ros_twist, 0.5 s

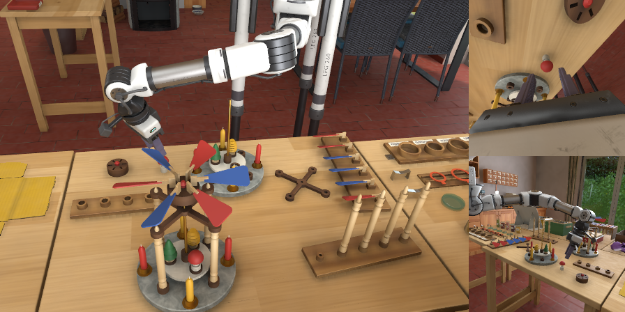R 601 -382 91, -24 24 -94, -72 -69 0, 46. Base. Camera 1451 -190 703, -80 2 -59, -1 100 5

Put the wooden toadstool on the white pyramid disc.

twist: {linear: {x: -0.007, y: 0.008, z: -0.033}, angular: {x: 0.00, y: 0.00, z: 0.00}}
gripper: {position: 0.046}
cmd_vel: {linear: {x: 0.000, y: 0.000}, angular: {z: 0.000}}
